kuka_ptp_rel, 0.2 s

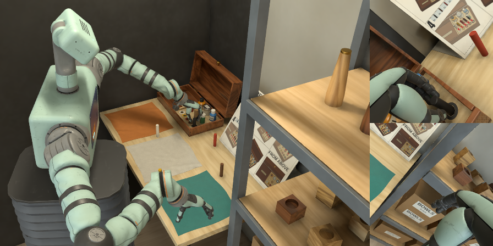R joints 34 81 -44 135 63 -73 81, 400 -258 202, 0 0 -100, 99 17 0, 81, tips 13 -10 103, 18 89 104, 3 90 105. L joints 16 75 -38 96 46 -41 67, 461 454 70, 6 -2 -100, -98 -19 -6, 18, tips 13 -24 105, 18 -55 106, 4 -54 105. Torso joints 297. Base. Camera 313 -1149 1218, 5 81 -59, 100 -6 0

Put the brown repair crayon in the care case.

R: PTP_REL {A1 -0.15, A2 -0.16, A3 -0.10, A4 -0.14, A5 -0.25, A6 0.09, A7 -0.07}
L: PTP_REL {A1 1.22, A2 2.96, A3 -0.93, A4 2.46, A5 1.81, A6 -0.92, A7 1.66}
L: GRIP(28.4)
L: SET_thumb({thumb_x -0.5, thumb_y 4.6, thumb_z 0.0})
L: SET_index({index_x 0.0, index_y -5.2, index_z 0.0})
L: SET_middle({middle_x 0.0, middle_y -5.7, middle_z 1.0})
SET_torso({t1 1.2})
